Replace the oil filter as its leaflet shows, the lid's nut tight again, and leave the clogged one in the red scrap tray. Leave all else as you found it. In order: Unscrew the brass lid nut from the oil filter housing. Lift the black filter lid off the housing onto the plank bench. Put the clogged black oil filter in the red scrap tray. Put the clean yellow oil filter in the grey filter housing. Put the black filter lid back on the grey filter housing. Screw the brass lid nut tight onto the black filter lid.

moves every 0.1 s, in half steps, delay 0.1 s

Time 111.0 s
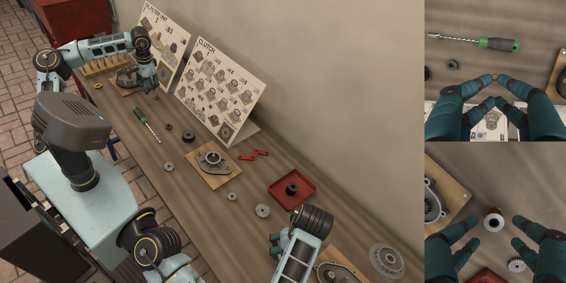C549 R563694311500600500401500515046t519469631i519531631m481531631r481469631e522670253 L443678470500600500432500573004t518509631i519489631m481495630r481505630e373635441

R500538500
R500544500
R499542498
R499532498
R497518499
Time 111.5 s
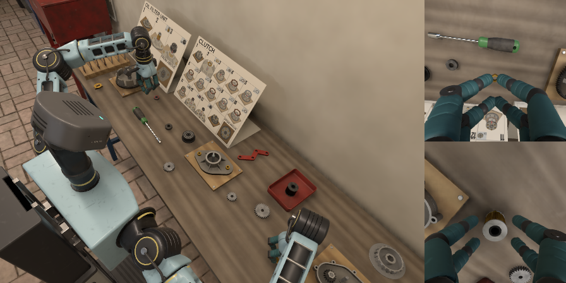C549 R563702311500600500401500515046t519469631i519531631m481531631r481469631e520671252 L443678470500600500432500573004t518509631i519489631m481495630r481505630e373635441

hold
hold
hold
Rt500505500i500495500m500495500r500505500
hold
Rt500505500i500495500r500505500
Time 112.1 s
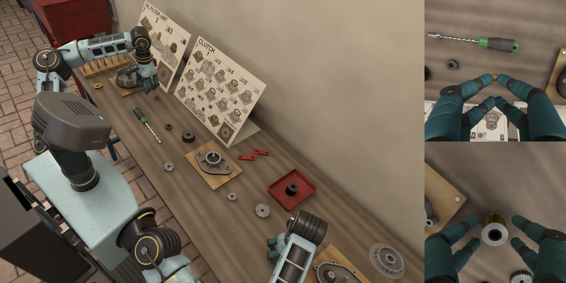C549 R563703311500600500401500515040t519472631i519529631m481529631r481471631e520671252 L443678470500600500432500573004t518509631i519489631m481495630r481505630e373635441

Rt500505500i500495500m500495500r500505500
Rt500505500i500495500m500495500r500505500
Rt500505500i500495500r500505500
Rt500505500i500495500m500496500r500505500
Rt500505500i500495500m500496500r500505500
Rt500505500i500495500m500496500r500505500
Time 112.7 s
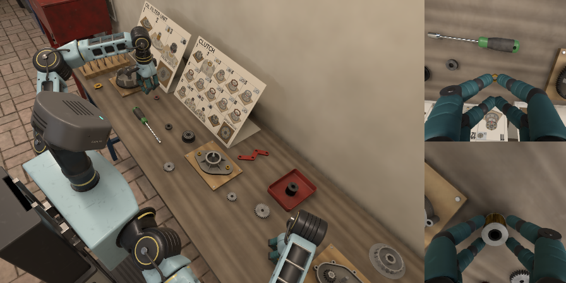C549 R563703311500600500401500515025t519480631i519521631m481522631r481479631e520671252 L443678470500600500432500573004t518509631i519489631m481495630r481505630e373635441

Rt500505500i500495500m500496500r500505500
Rt500505500i500495500m500496500r500505500
R497488499t500501500i500499500m500499500r500501500
R497472499t500504498i500492497m500492498r500508497
R497446499t500509496i500485494m500485494r500516493
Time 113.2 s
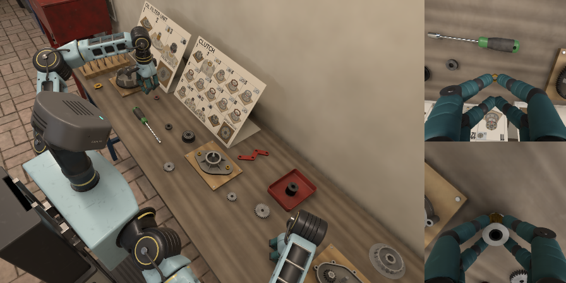C549 R563702311500600500401500515017t519485631i519518631m481520631r481482632e520671252 L443678470500600500432500573004t518509631i519489631m481495630r481505630e373635441

R498426501t500512495i500480492m500480492r500520491
R494420506
R490426514i500483492m500483493e521464518 Le503500501
R485434520t499509496e516454516 Le501494497
R485452524e511460515
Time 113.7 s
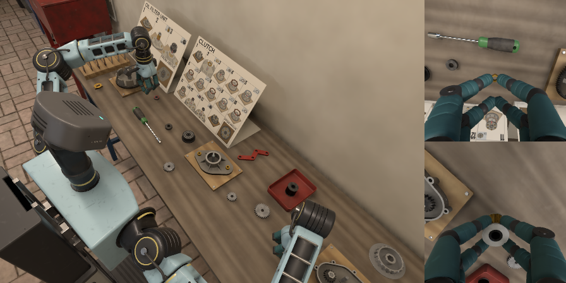C549 R563688312500600501401500515010t519488630i519514630m481516630r481484631e524665255 L443678470500600500432500573004t518509631i519489631m481495630r481505630e373635441

R481468527i500484493e511472515
R481478527e509482516
R481482527e511484513 Le500498500
R483484525e509488516
R483484525e513492519
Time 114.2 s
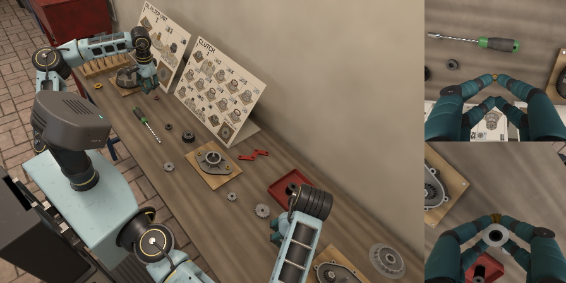C549 R559682317500600500401500515010t519488630i519514630m481517630r481484630e526660257 L443678470500600500432500573004t518509631i519489631m481495630r481505630e372634441

R481484525500500500500e515498520
R481484527
R481488527e511504515
R480490530e497454505 Le500498500
R477492533e488430502
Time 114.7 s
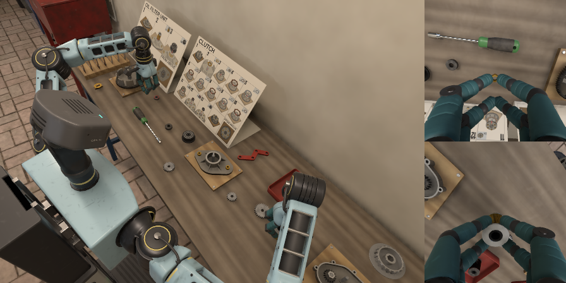C549 R556679323500600500401500515010t519488630i519514630m481517630r481484630e528659260 L443678470500600500432500573004t518509631i519489631m481495630r481505630e372633441

R474490538e482406504
R471484552e485396513
R465478566
R464484569
R462490565
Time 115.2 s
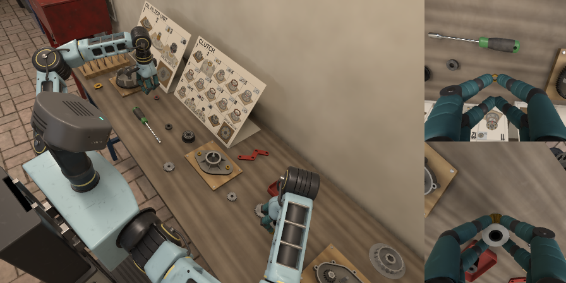C549 R552678329500600499401500516010t519488630i519514630m481516630r481484630e525643262 L443678470500600500432499573004t518509631i519489631m481495630r481505630e373634441

R450492579
R435494603
R423496624t499507497
R415498633e497416606
R416500635e496432615
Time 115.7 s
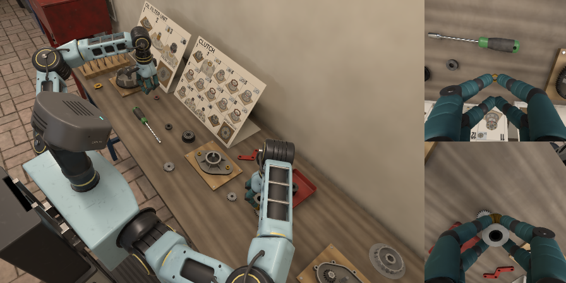C549 R541677349501600499401501515010t519488629i519514630m481516630r481484630e524624278 L443678470500600500432499573004t518509631i519489631m481495630r481505630e373634441

R417500632e499452618
R416500630e507476624
R416500630e518502627
R417500632e524524631
R424500622e526544626
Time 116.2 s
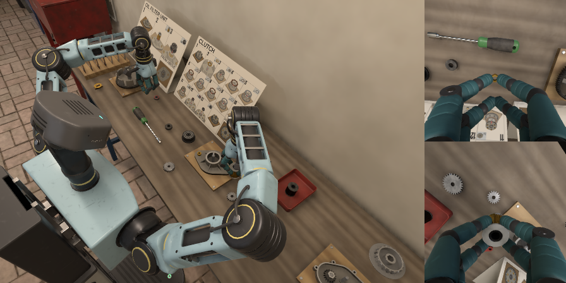C549 R524677377501600498401501515010t519488629i519514630m481516630r481484630e526619304 L443678470500600500432500573004t518509631i519489631m481495630r481505630e372634441

R437502598e536572610
R452506571503498501500e553616596
R476504542504502501500e553630573
Re537596543
hold
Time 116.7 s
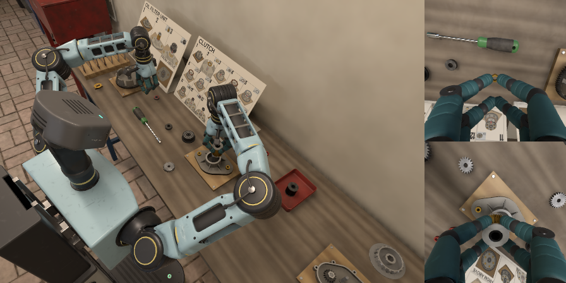C549 R513678395500600499401500514009t519488629i519514630m481516630r481484630e534638323 L443679470500600500432500573004t518509631i519489631m481495630r481505630e372634441

hold
hold
hold
hold
hold
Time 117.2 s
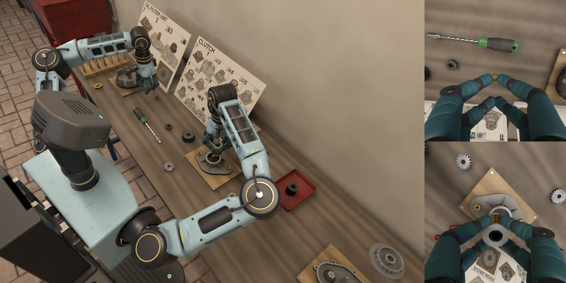C549 R514678395500600500401500515009t519488629i519514630m481516630r481484630e535640323 L443678470500600500432500573004t518509631i519489631m481495630r481505630e372634441

hold
hold
R501500496
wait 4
R503498497
R510496492500502500500
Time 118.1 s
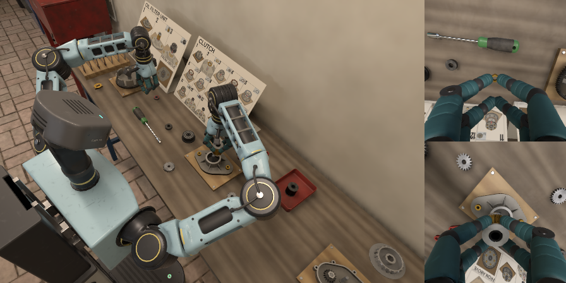C549 R514678395500600500401500515009t519488629i519514630m481516630r481484630e535640323 L443679470500600500432500573004t518509631i519489631m481495630r481505630e372634441

R522492484500504500500e503492482
R536488474500508500500e502484468
R547482464500512500500e502476455
R559476455500514500500e502474447
R569470446500518500500t499506498i501485494m501483493r501519492e499470439
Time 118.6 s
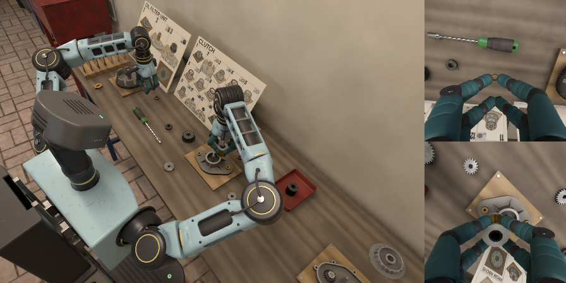C549 R520676391500600500402500520009t519488629i519514630m481516630r481484630e536636316 L443679470500600500432500573004t518509631i519489631m481495630r481505630e372634441

R576468435500520500500e496468430
R581464425500524500500e492468423
R583460414500526500500e488468418
R582456404499530498500e483470415
R580456392499532498500e477474411
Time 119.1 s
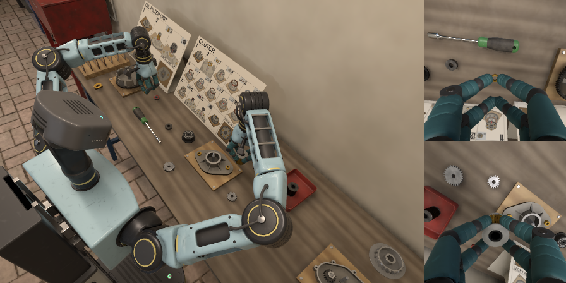C549 R536669377500600501406499535009t519488630i519513630m481516630r481484630e534630299 L443678470500600500432500573004t518509631i519489631m481495630r481505630e372634441

R577458382499534498500e475480409
R570464374497534499500e470486409
R563470370497536499500e468492409
R553478367497534499500e466500410
R543488366498534501500i501486494m501483492r501519491e466510410
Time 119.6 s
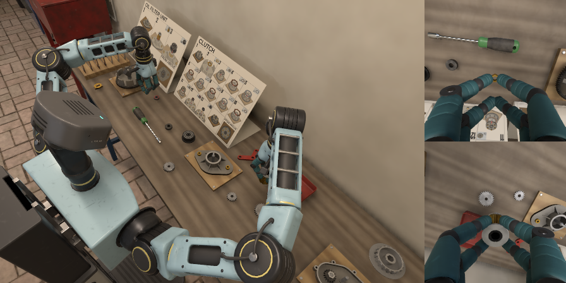C549 R551662352500600501418499557009t519488630i519513630m481516630r481484631e528628279 L443678470500600500432500573004t518509631i519489631m481495630r481505630e372634441

R531500370498530501500e466518414
R521512377497528499500e467526418
R511524391496522499500e468532426 Li499522488
R501534405496518499500e470536434 Li499522488
R492544418496514499500e470538440 Li499522488
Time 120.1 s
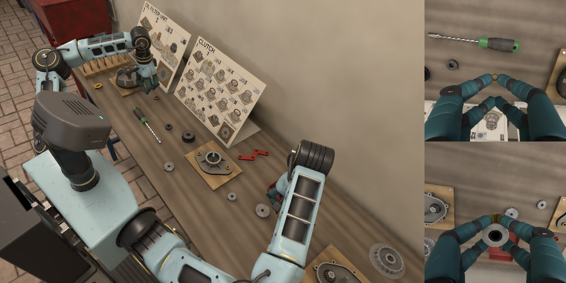C549 R557663327500600502430499572009t519488630i519513630m481516630r481484630e521635262 L443678470500600500432500573004t518509631i519489631m481495630r481505630e373634441

R484554432e467536444 Li499522488
R472568446497500499500e464534447 Li499522488
R456584468498490501500e472546454 Li499522488
R442588496498480501500e496568470 Li499522488
R439578524498472501500e527588493 Li499522488
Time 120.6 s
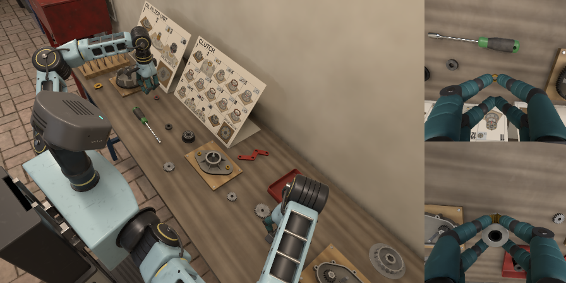C549 R553675316501600501432499574009t519488630i519513630m481516630r481484630e515642252 L443678470500600500432500573004t518509631i519489631m481495630r481505630e373634441

R445558545498466501500e553594521 Li499522488
R454536559498464501500e566584542 Li499522488
R464518569498464501500e569562557 Li499522488
R469504573500464500500e564538567 Li499522488
R473494572500464500500i501486494m501483493r501520491e559522571 Li499522488
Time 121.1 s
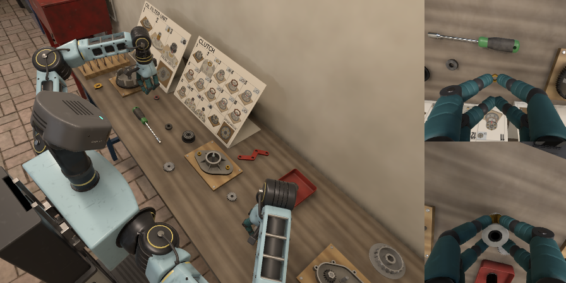C549 R542687326500600500416500555009t519488630i519513630m481516630r481484630e526660258 L443678470500600500432500573004t518509631i519489631m481495630r481505630e373634441

R474486569500466500500i501487494m501483493r501520491e550504568 Li499522488e499498498
R477480564500468500500i501487494m501483493r501520491e540488565 Li499522488
R479474559500468500500i501487494m501483493r501520491e529472558 Li499522488
R482470554500470500500i501487494m501483493r501520491e522458549 Li499522488
R485470545502476499500i501487495m501483493r501520491e513454540 Li499522488
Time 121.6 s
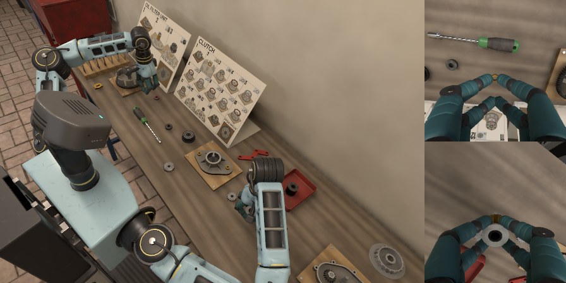C549 R538684340500600500406500533009t519488630i519513630m481516630r481484630e535658270 L443679470500600500432500573004t518509631i519489631m481495630r481505630e372634441

R488468535502480499500i501487495m501483493r501520491e507456529 Li499522488
R492470528502482499500i501487495m501483493r501520491e501454523 Li499522488
R494470521500486500500i501487494m501483493r501520491e499458517 Li499522488
R497470516500488500500i501487494m501483493r501520491e496458512 Li499522488
R499472511502492499500i501487494m501483493r501520491e492460509 Li499522488
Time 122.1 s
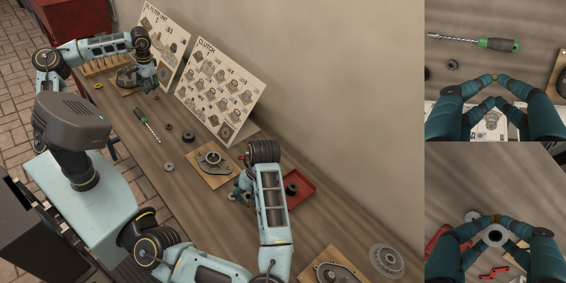C549 R536678347500600499402500519009t519488630i519513630m481516630r481484630e535648275 L443678470500600500432500573004t518509631i519489631m481495630r481505630e372634441

R502474506502494499500i501487495m501483493r501520491e491464505 Li499522488
R503478501i501487495m501483493r501520491e490468503 Li499522488
R503480501i501487495m501483493r501520491e492474502 Li499522488
R502484499500498500500i501487494m501483493r501520491e495482504 Li499522488
R502488499i501487494m501483493r501520491e496488501 Li499522488
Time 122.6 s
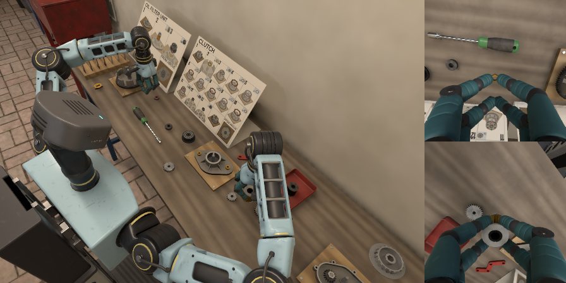C549 R537673348500600500401500516009t519488630i519513630m481516630r481484630e534642276 L443678470500600500432500573004t518509631i519489631m481495630r481505630e372634441

R501492497i502487494m501483493r501520491e496490501 Li499522488
Ri502487495m501483493r501520491 Li499522488
Ri502487495m502483493r501520491 Li499522488
Ri502487495m502483493r502520491 Li499522488
Ri502487494m502483492r502520490 Li499522488
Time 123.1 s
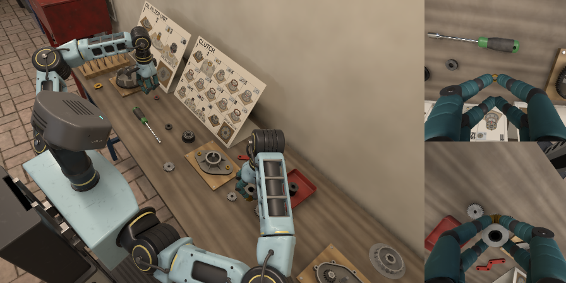C549 R537672348499600500401500515009t519488630i519513630m481516630r481484630e533641276 L443678470500600500432500573004t518509631i519489631m481495630r481505630e373634441

Ri502487494m502483492r502520490 Li499522488
Ri502487494m502483492r502520490 Li499522488
Ri502487495m502483493r502520491 Li499522488
Ri502487495m502483493r502520491 Li499522488
R496498499i502487495m502483493r502520491 Li499522488
Ri502487494m502483493r502520491 Li499522488
Ri502487494m502483493r502520491 Li499522488
Ri502487494m502483493r502520491 Lt500485493i499522488
Ri502487495m502483493r502520491 Li499522488
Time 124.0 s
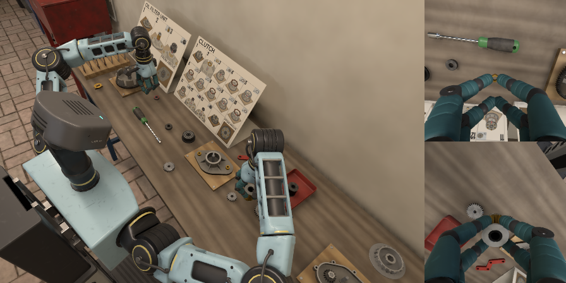C549 R537672348500600500401500515009t519488630i519513630m481516630r481484630e533641276 L443678470500600500432500573004t518509631i519489631m481495630r481505630e373634441

Ri502487495m502483493r502520491 Li499522488
Ri502487495m502483493r502520491 Li499522488
R496500506i502487494m502483493r502520491 Li499522488
R487500519499500498500i502487494m502483493r502520491 Li499522488
R476502543i502487494m502483493r502520491 Li499522488
R462502569i502487495m502483493r502520491 Li499522488
R448504597502500499500i502487495m502483493r502520491 Li499522488
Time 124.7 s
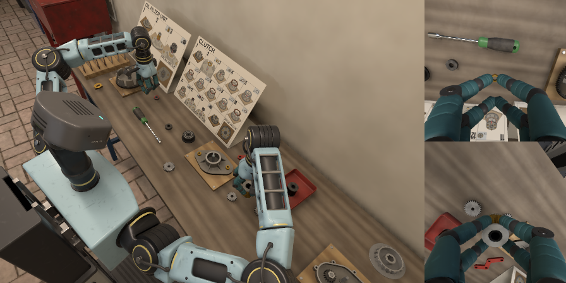C549 R534673354500600499401501515009t519488630i519513630m481516630r481484630e533637281 L443678470500600500432500573004t518509631i519489631m481495630r481505630e373634441

R437506615i502487495m502483493r502520491 Li499522488
R430508628i502487494m502483493r502520491e487440620 Li499522488
R426508634i502487494m502483493r502520491e479446629 Li499522488
R426508634i502487494m502483493r502520491e471456631 Li499522488
R428508629i502487495m502483493r502520491e464470629 Li499522488
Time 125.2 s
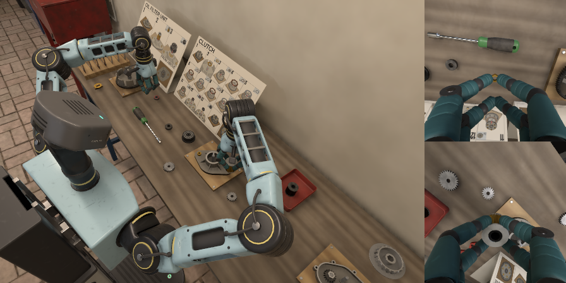C549 R521674380501600499401501515009t519488630i519513630m481516630r481484630e531626305 L443678470500600500432500573004t518509631i519489631m481495630r481505630e372634441

R437512615i502487495m502483493r502520491 Li499522488
R448518593i502487495m502483493r502520491 Li499522488
R462528565i502487494m502483493r502520491 Li499522488
R478536537i502487494m502483493r502520491 Li499522488
R489532516i502487494m502483493r502520491 Li499522488
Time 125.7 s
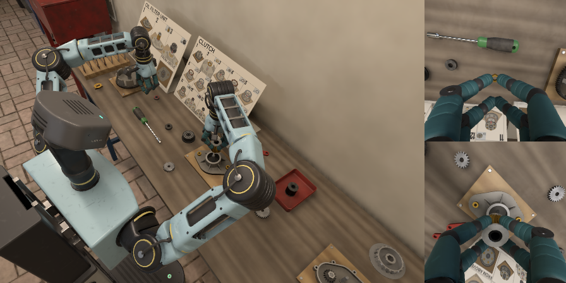C549 R511679399501600499401501515009t519488630i519513630m481516630r481484630e525624324 L443679470500600500432500573004t518509631i519489631m481495630r481505630e372634441

R495522504i502487495m502483493r502520491 Li499522488
Ri502487495m502483493r502520491 Li499522488
Ri502487495m502483493r502520491 Li499522488
R501498497500498500500i502487494m502483493r502520491 Li499522488
Ri502487494m502483493r502520491 Li499522488
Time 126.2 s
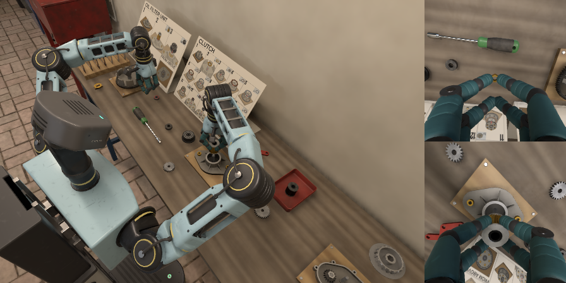C549 R511681400501600500401501515009t519488630i519513630m481516630r481484630e526625324 L443679470500600500432500573004t518509631i519489631m481495630r481505630e372634441

Ri502487494m502483493r502520491 Li498522488
Ri502487495m502483493r502520491 Li498522488
Ri502487495m502483493r502520491 Li498522488
Ri502487495m502483493r502520491 Li498522488
Ri502487494m502483493r502520491 Li498522488
Ri502487494m502483493r502520491 Li498522488
R501500497i502487494m502483493r502520491 Li498522488
Ri502487495m502483493r502520491 Li498522488
Ri502487495m502483493r502520491 Li498522488
Ri502487495m502483493r502520491 Li498522488
Ri502487494m502483493r502520491 Li498522488
Ri502487494m502483493r502520491 Li498522488
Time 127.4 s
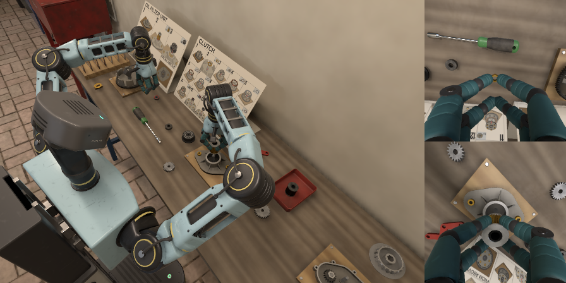C549 R511682400500600500401501514009t519488630i519513630m481516630r481484630e526625324 L443679470500600500432500573004t518509631i519489631m481495630r481505630e372634441

R498506494i502487494m502483493r502520491 Li498522488
R498514492i502487494m502483493r502520491 Li498522488
R499526492i502487495m502483493r502520491 Li498522488
R500536494i502487495m502483493r502520491 Li498522488
R499548496i502487495m502483493r502520491 Li498522488
R499558498i502487494m502483493r502520491 Li498522488
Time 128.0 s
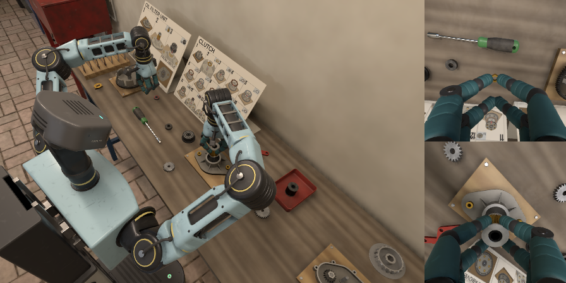C549 R511687399501600500401501515009t519488630i519513630m481516630r481484630e527627324 L443678470500600500432500573004t518509631i519489631m481495630r481505630e372634441

R499558498i502487494m502483493r502520491 Li498522488
R499552498i502487494m502483493r502520491 Li498522488
R499540496i502487494m502483493r502520490 Li498522488
R499528496i502487495m502483493r502520491 Li498522488
Ri502487495m502483493r502521491 Li498522488
